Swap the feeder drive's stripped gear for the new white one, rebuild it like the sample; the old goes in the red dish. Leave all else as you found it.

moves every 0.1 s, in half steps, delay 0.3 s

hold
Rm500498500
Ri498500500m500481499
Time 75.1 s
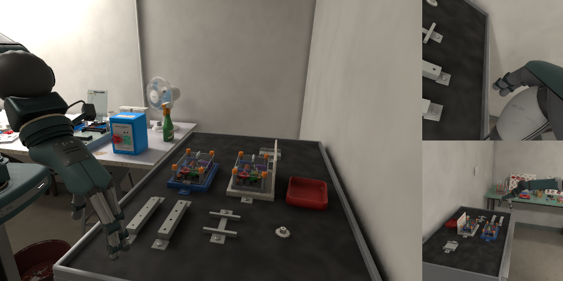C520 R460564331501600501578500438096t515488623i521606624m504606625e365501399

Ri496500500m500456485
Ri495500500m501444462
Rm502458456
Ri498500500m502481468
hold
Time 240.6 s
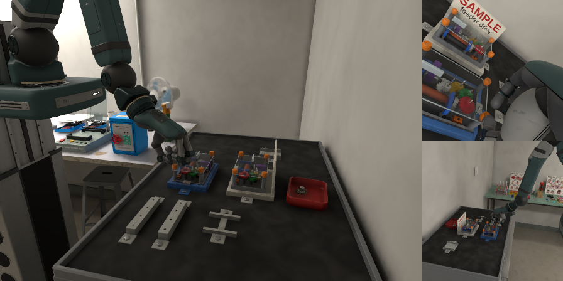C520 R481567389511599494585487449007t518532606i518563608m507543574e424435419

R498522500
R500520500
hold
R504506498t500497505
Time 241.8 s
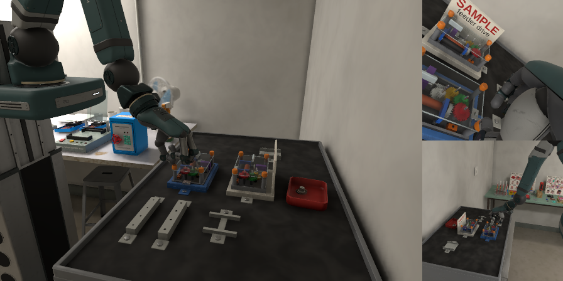C520 R483566388511599494585488449009t518529610i518563608m507543574e424435419

R496490502502500504500
R492486505504500506500
R490492505505500508500
R488500507505500508500
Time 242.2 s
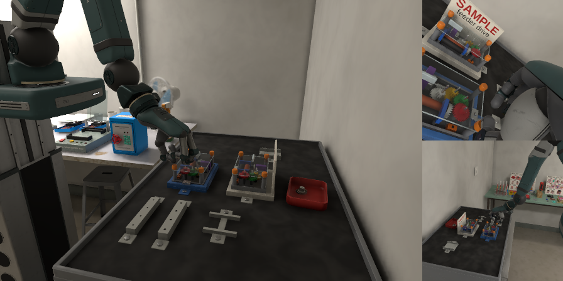C520 R483565388510599494585488449007t518531607i518563608m507543574e423434419

hold
hold
R500500500
hold
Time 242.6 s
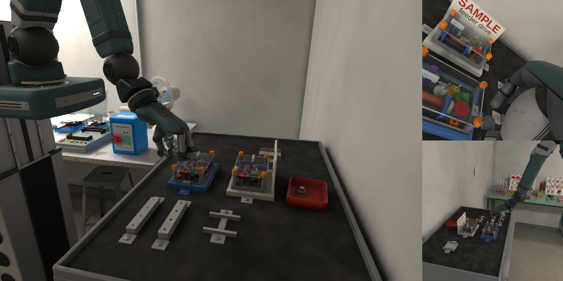C520 R481564389505600497586494449007t518531607i518563608m507543574e421432420

R500498500t499494500i499506500
R500484500500500502500t498484503i498518502
R498464500t498482511i497525515
R492442505502500502500t498476517i498534516
R487424509502500504500t499472513i500526510
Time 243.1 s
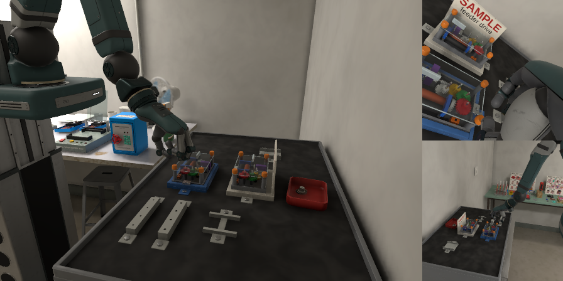C520 R481563390505600497586495449011t518528607i517566608m507543574e421432421

R477414514502500504500t499476505
R469412518502500504500i501504499
R465418520502500504500t500494499
R467430520502500504500
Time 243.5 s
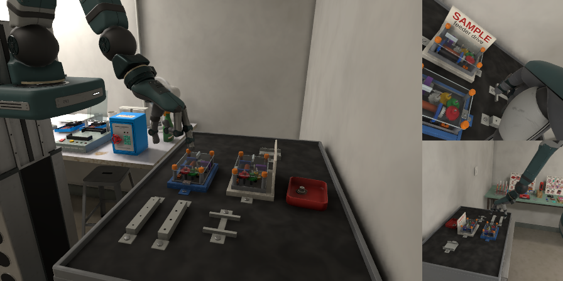C520 R479550391503600498586497449061t515498624i515604624m507543574e411425426

R475446516
R483464511
R490482505
R498494500500500502500
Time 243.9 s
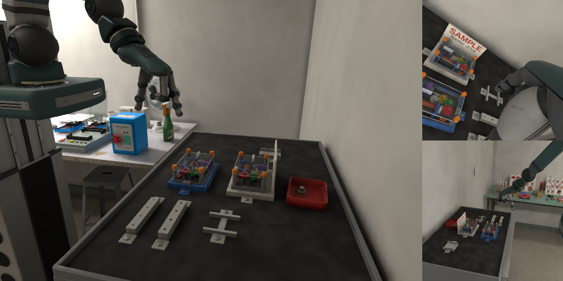C520 R471533395501600499586499449072t515488623i515606624m507543574e393418438

hold
hold
hold
hold
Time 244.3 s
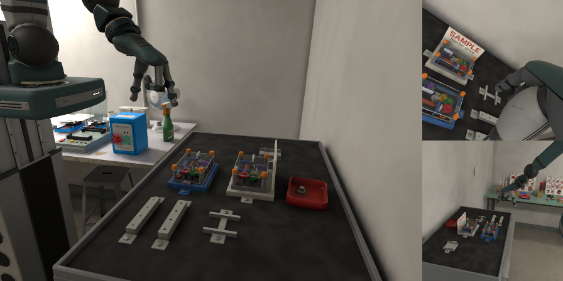C520 R469529396500600500586500449072t515488623i515606624m507543574e387417441

hold
hold
hold
hold
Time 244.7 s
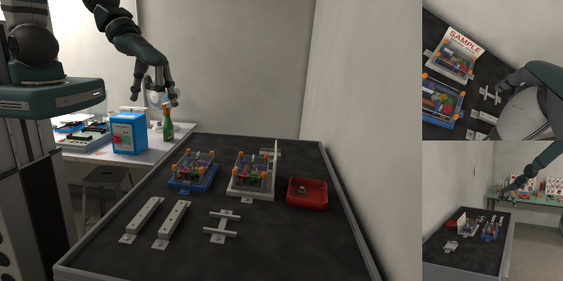C520 R469529396500600500586500449072t515488623i515606624m507543574e387417441

hold
hold
hold
hold
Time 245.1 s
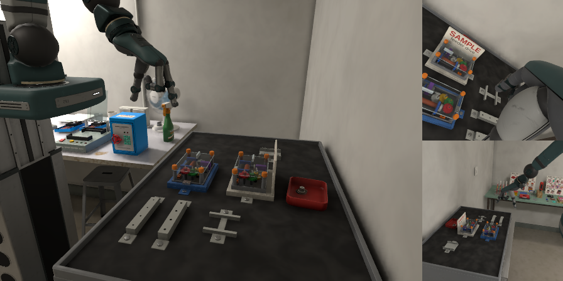C520 R469529396500600500586500449072t515488623i515606624m507543574e387417441

done
